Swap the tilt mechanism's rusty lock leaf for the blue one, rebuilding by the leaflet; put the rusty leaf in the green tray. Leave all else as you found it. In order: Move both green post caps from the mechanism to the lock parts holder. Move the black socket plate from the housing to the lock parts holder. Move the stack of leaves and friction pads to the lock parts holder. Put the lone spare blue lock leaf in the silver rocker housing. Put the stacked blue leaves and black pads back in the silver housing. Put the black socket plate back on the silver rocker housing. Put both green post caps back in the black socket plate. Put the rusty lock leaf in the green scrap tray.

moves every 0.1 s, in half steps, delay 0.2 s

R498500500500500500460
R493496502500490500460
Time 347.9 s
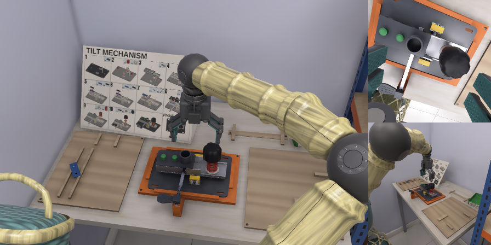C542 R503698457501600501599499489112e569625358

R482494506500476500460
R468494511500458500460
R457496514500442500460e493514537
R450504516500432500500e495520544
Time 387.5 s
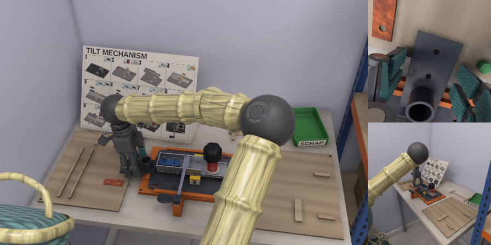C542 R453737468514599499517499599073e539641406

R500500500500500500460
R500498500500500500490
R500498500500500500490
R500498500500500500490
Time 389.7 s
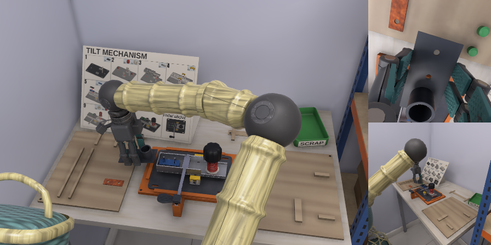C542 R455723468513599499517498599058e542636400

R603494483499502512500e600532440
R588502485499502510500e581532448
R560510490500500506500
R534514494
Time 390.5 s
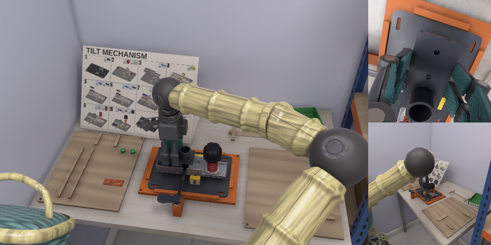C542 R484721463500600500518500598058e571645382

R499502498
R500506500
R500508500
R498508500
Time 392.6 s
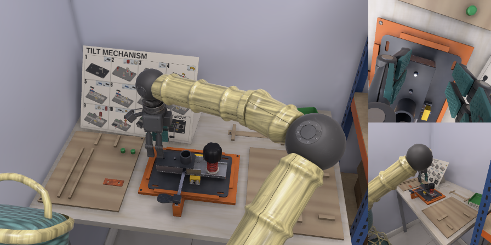C542 R470718472500600499518501598050e560642391

R408530553e418512564
R425542545e431518555
R451544529e458520537
R476536515
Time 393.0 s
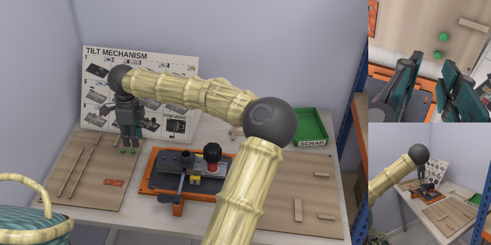C542 R449723484501600499518501598031e540643406

R495520505
R500506502
hold
hold
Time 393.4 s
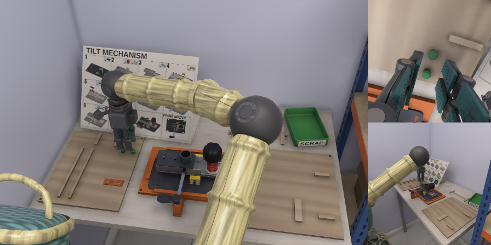C542 R444729487500600500518500598031e534646412

hold
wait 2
R502500499
hold
R500500500
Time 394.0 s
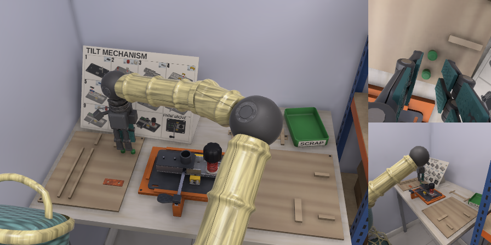C542 R444729487500600500518500598031e534646412

hold
hold
R500518500
R498534500500502500500
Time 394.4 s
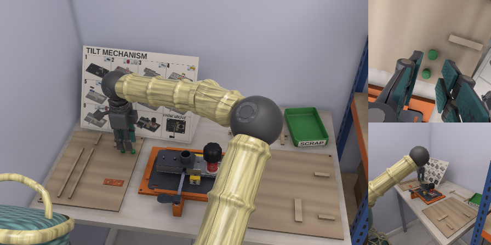C542 R444729487500600500518500598031e534646412

R498536500
R498528500
R500518498
R500510500
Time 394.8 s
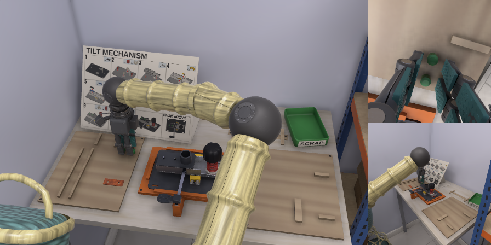C542 R444735487500600500519500598031e534647413

hold
hold
R500498500500500500470
hold
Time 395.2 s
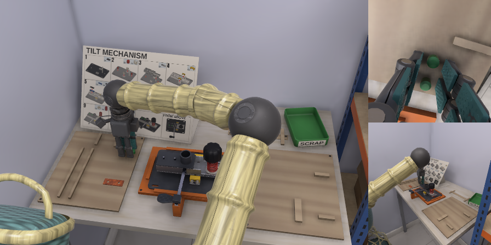C542 R444737487500600500519500598031e534648413

hold
R498500500
hold
hold
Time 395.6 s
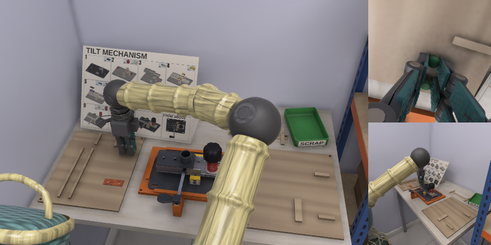C542 R444737487500600500519500598015e534648413

hold
R500478500e505498497
R502456499e508490492
R515436489e516478477
R530428479e530472464
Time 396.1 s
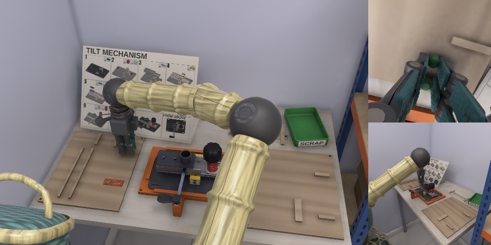C542 R444734487500600500519500598015e534648413

R559432463
R583444449
R596464440e590490430
R601478437498498500500e594502429
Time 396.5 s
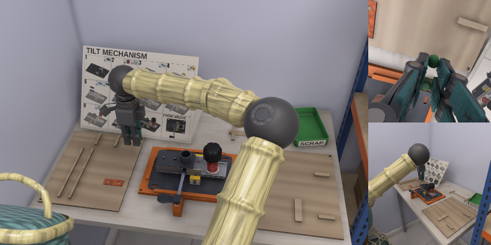C542 R453720481500600501519499598015e541642405

R596496440e587510433
R584506447e575514440
R557516463
R534520478
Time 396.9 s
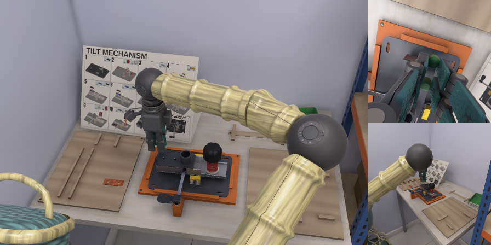C542 R474717468500600501518499598015e561642390

R515516489
hold
hold
hold
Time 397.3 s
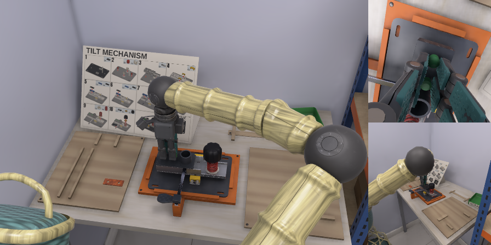C542 R481720464500600500518500598015e569644384

hold
hold
hold
R498500501
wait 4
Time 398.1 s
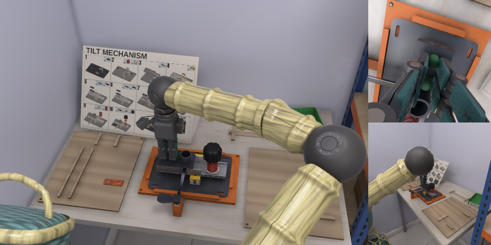C542 R481720464500600500518500598015e568644384

R499504498
R499508498
R500510500
R500510500
R500510500
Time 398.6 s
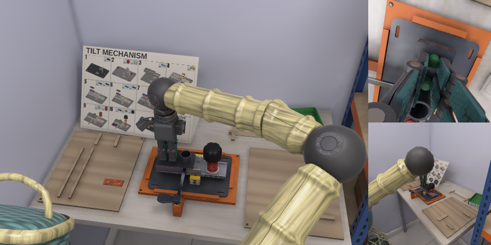C542 R481721464500600500518500598015e568644384

R500514500
R498518500
R498514500
R498516500
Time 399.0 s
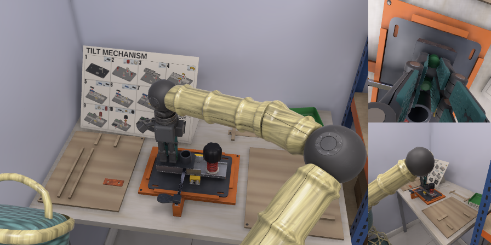C542 R481723464500600500518500598015e569644385

R498518500
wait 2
R498514500
R498510500
R498506500
R498502500
R498498500
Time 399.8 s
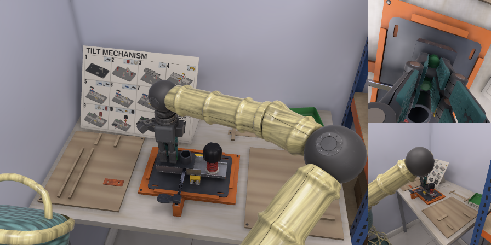C542 R481723464500600500518500598015e569644384

R498496500
hold
hold
R498500500
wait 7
R500500500500500500514
hold
hold
